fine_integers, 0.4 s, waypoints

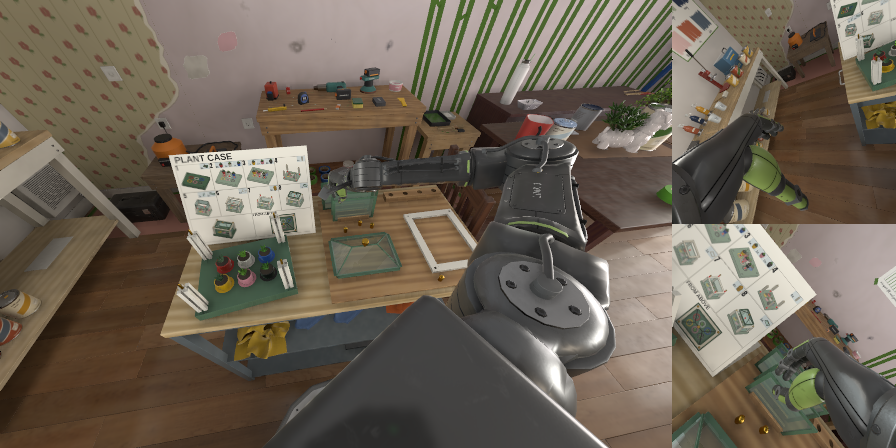R 503 -397 161, 18 -13 -97, 96 -17 21, 13, tips 15 33 124, 23 61 125, 6 61 125, -10 40 66, -21 39 59. L 278 425 345, 0 0 -100, -100 0 0, 96, tips 15 12 123, 21 -106 124, 4 -106 125, -13 -107 122, -28 -104 102. Base. Head -39 48. Camera 82 -49 629, 53 -42 -74, -63 -78 0
50324,-39664,16085,22521,18616,894,1286,1517,3299,12433,2327,6111,12542,629,6058,12512,-977,4027,6618,-2136,3934,5928,27822,42486,34462,22214,-22201,8,9600,1502,1198,12309,2111,-10565,12424,400,-10618,12530,-1256,-10691,12154,-2816,-10436,10223,0,0,0,-6755,8307

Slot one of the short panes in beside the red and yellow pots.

49883,-46814,14426,25770,14793,1332,1282,1526,3298,12381,2358,6107,12508,628,6068,12512,-983,3996,6590,-2073,3887,5878,27811,42454,34472,22209,-22200,5,9600,1500,1198,12309,2112,-10565,12424,400,-10618,12530,-1257,-10691,12154,-2817,-10436,10223,2,3,0,-6755,8307
